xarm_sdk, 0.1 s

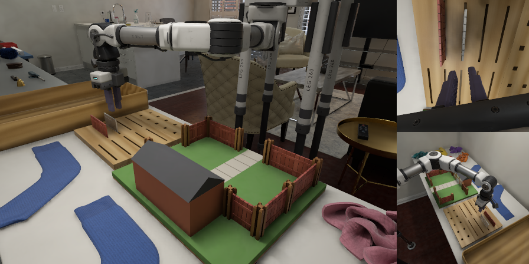R 737 -256 118, -1 0 -100, -98 -20 1, 20. Base. Camera 1141 483 406, -67 -60 -43, -67 74 0
arm.set_servo_cartesian([736.9, -255.6, 117.7, 179.6, 0.1, -78.2])
arm.set_gripper_position(153)
base.move(0.0, 0.0, 0.0)

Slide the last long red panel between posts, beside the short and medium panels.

arm.set_servo_cartesian([753.6, -286.5, 116.7, 180.3, 0.1, -87.7])
